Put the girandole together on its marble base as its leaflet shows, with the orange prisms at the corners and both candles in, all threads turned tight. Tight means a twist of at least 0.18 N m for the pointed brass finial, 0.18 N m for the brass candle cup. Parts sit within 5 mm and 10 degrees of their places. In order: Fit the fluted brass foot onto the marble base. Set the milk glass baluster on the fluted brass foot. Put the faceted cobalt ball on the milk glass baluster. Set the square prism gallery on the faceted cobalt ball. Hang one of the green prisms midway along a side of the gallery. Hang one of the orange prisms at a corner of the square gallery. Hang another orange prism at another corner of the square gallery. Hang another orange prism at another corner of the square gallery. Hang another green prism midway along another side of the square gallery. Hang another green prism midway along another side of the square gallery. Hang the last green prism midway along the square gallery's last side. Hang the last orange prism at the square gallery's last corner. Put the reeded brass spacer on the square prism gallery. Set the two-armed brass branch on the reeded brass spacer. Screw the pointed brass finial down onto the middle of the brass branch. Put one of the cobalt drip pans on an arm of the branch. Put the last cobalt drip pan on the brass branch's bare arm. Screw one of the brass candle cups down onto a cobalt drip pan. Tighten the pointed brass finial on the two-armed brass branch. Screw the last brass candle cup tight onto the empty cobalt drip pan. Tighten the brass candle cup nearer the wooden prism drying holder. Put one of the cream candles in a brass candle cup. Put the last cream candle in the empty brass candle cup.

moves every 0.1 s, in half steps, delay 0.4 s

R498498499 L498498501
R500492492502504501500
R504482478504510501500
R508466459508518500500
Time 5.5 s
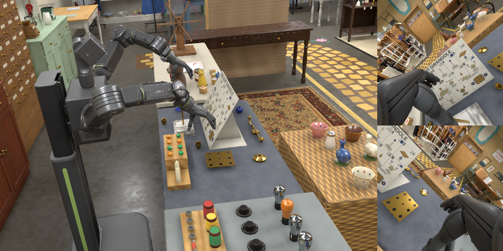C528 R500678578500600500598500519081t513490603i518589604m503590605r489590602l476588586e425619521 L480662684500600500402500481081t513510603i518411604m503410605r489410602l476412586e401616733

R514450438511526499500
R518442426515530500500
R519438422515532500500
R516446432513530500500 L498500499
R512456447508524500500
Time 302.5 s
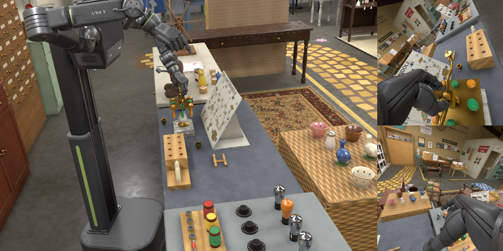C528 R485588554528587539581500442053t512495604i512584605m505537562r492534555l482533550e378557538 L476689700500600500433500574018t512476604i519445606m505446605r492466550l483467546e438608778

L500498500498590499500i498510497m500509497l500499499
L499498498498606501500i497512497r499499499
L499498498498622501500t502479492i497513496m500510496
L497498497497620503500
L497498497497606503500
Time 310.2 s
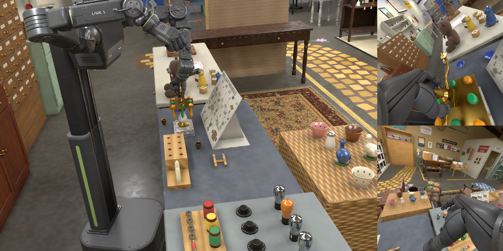C528 R485588553528587539581500442053t512495604i512584605m505537562r492534555l482533550e378558538 L476689699500600500553500415032t512483604i520438605m506438605r492466555l482467550e478592727

L499500504
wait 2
L499500504500496500500
L497498503500492500500
L497498503500486500500
L498498501500474500500
L499496502500442500500e495506524
L499494502500410500500
L501498502500396500500
L501502502500402500500e482516553
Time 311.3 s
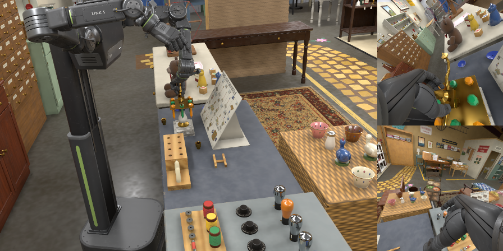C528 R485588553528587539581500442053t512495604i512584605m505537562r492534555l482533550e378558538 L476689699500600500557500418032t512483604i520438605m506438605r492466555l482467550e478592728

L499504502500432500500
hold
hold
hold
L499498502498498499500
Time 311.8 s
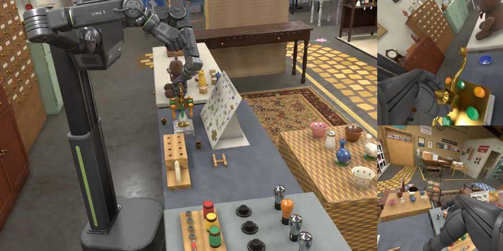C528 R485588554528587539581500442053t512495604i512584605m505537562r492534555l482533550e378558539 L476689699500600500593500462032t512483604i520438605m506438605r492466555l482467550e476594736

hold
hold
Lt500497500i499501500m500502500
L498500501t500495500i499507500m500508500
Li500510500m500505500
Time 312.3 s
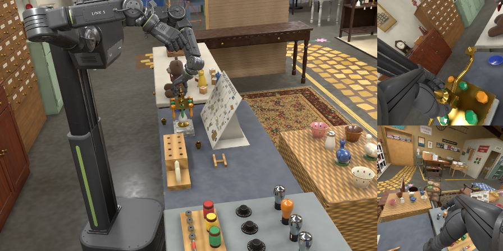C528 R485588553528587539581500442053t512495604i512584605m505537562r492534555l482533550e378557538 L476689699500600500596500472032t512483604i520438605m506438605r492466555l482467550e475595738

Lt500496500i500504500m500505500
Lt500501500i500501500m500504500
Lt501491498i499503499m500504499r500500499l500500499
Lt502482495i499508498m499507497r500500497l501500498
Lt502478493i499510497m499508496
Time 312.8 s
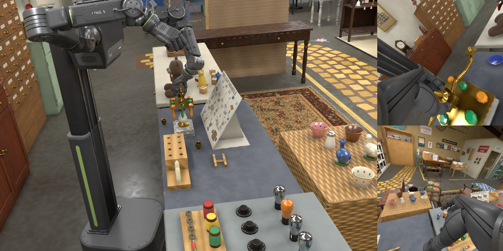C528 R485588554528587539581500442053t512495604i512584605m505537562r492534555l482533550e378557538 L476689699500600500596500472023t512479605i520444605m506444605r492466555l482467550e475595738

Lt502480493l501500498
Lt502479493i498511497m500509497r500500498l500500498
L497498503500504500500r500500498
L497498503500522500500r500500498l500500498
L497500503500544500500
L497500503500566500500t502481494m500508497r500500498l501499498e514492460
L497500503500576500500t501480493r500500498
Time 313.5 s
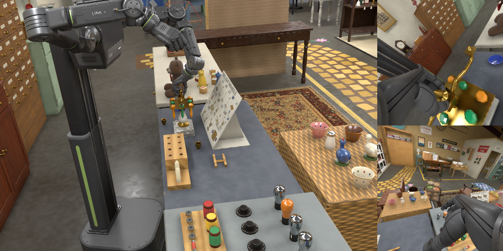C528 R485588553528587539581500442053t512495604i512584605m505537562r492534555l482533550e378557538 L476689699500600500596500472018t513476604i520445605m505446604r492466552l482467547e475595738

L499498504500560500500t499478492i499512496r500499498l500499498
L499498504t497476491i499513496m500508496
Lt495475491r500499499
Lt495476491r500499499l500499499
Lt494476491
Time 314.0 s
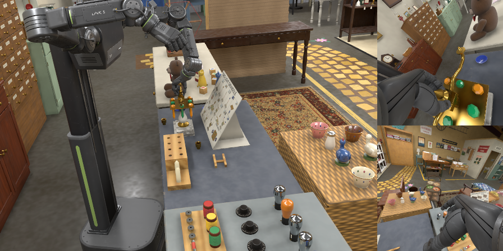C528 R485588553528587539581500442053t512495604i512584605m505537562r492534555l482533550e378558538 L476689699500600500584500445018t516477604i519445605m505448605r492466549l483466545e476594734

Lt494477491
L499500504500504500500t493479492i499512496m501507497r499499499
L499500504500516500500
L499500504501528498500t493480493
L499500504501526498500i498511497
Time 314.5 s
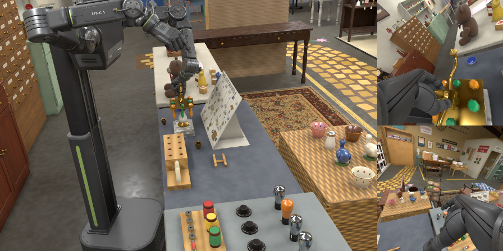C528 R485588553528587539581500442053t512495604i512584605m505537562r492534555l482533550e378558539 L476689699500600500575500433018t517477604i520445605m504448605r492465548l482465543e477594731

Lt492480493m500507497
L499500504500508500500
hold
Lt499482494
Lt505485495i499511496
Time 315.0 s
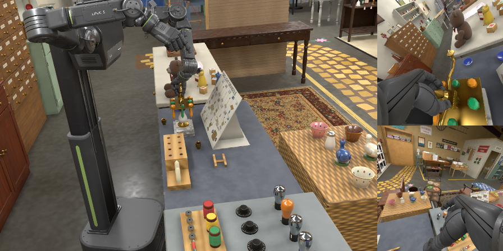C528 R485588553528587539581500442053t512495604i512584605m505537562r492534555l482533550e378558539 L476689699500600500567500426018t516477604i520445605m505448605r491464547l482465543e477593730

Lt504489497i499508497m500504498
Lt501496499i500503499m500501499
Lt499500500i500499500m500499500
Lt499501500i500499500m500498500
Lt500501500i500498500m500498500
Lt500502500i500498500m500498500
Lt502506500i500495500m500494500r500501501l500501501
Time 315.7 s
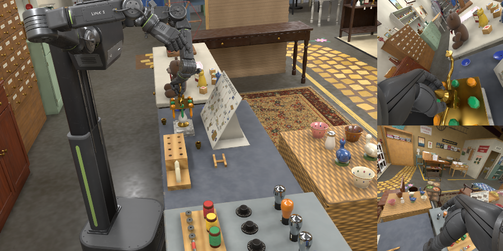C528 R485588553528587539581500442053t512495604i512584605m505537562r492534555l482533550e378558539 L475689699500600500564500423016t506475603i520444605m505448604r491464547l482465543e477593730

Lt506507500m500492500r500502503
Lt506505501r500501505l500502504
Lt505502501m500497501l500501503
Lr500500502
Lr500500502l501500504
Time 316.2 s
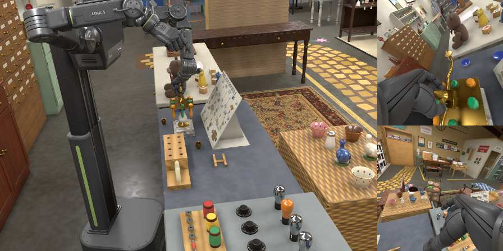C528 R485588553528587539581500442053t512495604i512584605m505537562r492534555l482533550e378558539 L476689699500600500565500424023t505478603i520441605m505444605r491464547l482465543e477593730

Lt501500500
Lr500500502l501501502
Lr500500502l500500501
hold
hold
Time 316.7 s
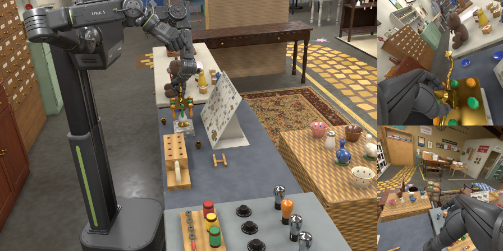C528 R485588553528587539581500442053t512495604i512584605m505537562r492534555l482533550e378558539 L476689699500600500565500424032t511483604i520438605m505438605r491466552l482467547e477593730

L498498501500498500500t501506500i500494500m500494500r500500501
L498498501500492500500t501508500i500492500m500493500
L499498502500486500500t500507500
L499498504500474500500i500497500m500497500
L499498504500450500500e493508523
L499498502500424500500
L499496502500406500500e486508548
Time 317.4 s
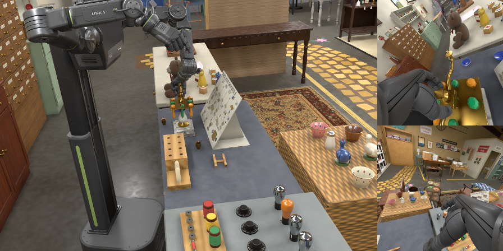C528 R485588553528587539581500442053t512495604i512584605m505537562r492534555l482533550e378558539 L476689699500600500566500425044t513489604i520432605m505432606r491466555l482467550e477593730

L501496504500400500500
L501496504498406499500
L501494502498420499500
L499496502498446499500
L499498502500470500500
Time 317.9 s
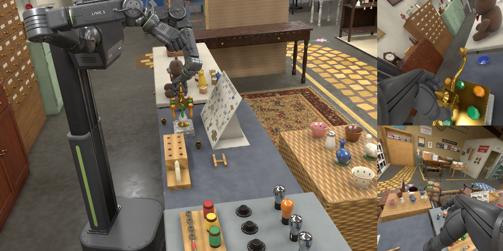C528 R485588553528587539581500442053t512495604i512584605m505537562r492534555l482533550e378558538 L476689699500600501588500453048t512491604i520431605m505431606r491466555l482467550e476595735

Le496498505
hold
hold
hold
L497508503
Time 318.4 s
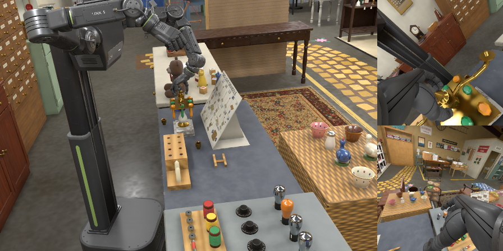C528 R485588554528587539581500442053t512495604i512584605m505537562r492534555l482533550e378558539 L476688700500600500600500501048t512491604i520431605m505431606r491466555l482467550e472596745

L497518503
L498524501
L498524501
hold
L498508501
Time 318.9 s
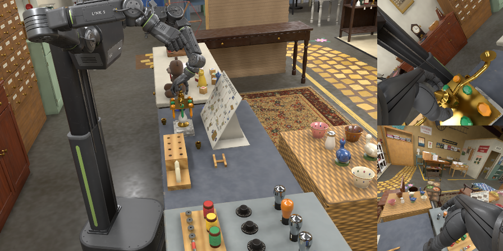C528 R485588554528587539581500442053t512495604i512584605m505537562r492534555l482533550e378558538 L476689700500600500600500503048t512491604i520431605m505431606r491466555l482467550e472596745

hold
hold
hold
Lt500496500i500503500m500503500
Lt500490500i500508500m500509500
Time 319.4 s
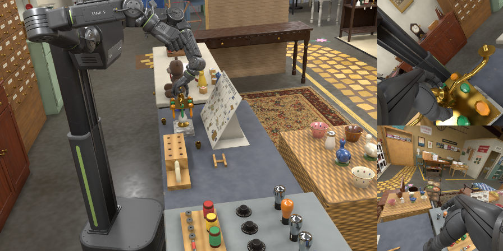C528 R485588554528587539581500442053t512495604i512584605m505537562r492534555l482533550e378558538 L476692700500600500600500503048t512491604i520431605m505431606r491466555l482467550e472599743

Lt500487500i500512500m500512500
Lt500497500i500501500m500502499
Lt501489498i499504499m500504498r500500499l501500499
Lt502477493i499509498m500509496r500500497l501500498
Lt503470490i499514497m500513496
Lt503472490m500513496l500500498
Lt503470489i498516496m499516495r500500498l500500498
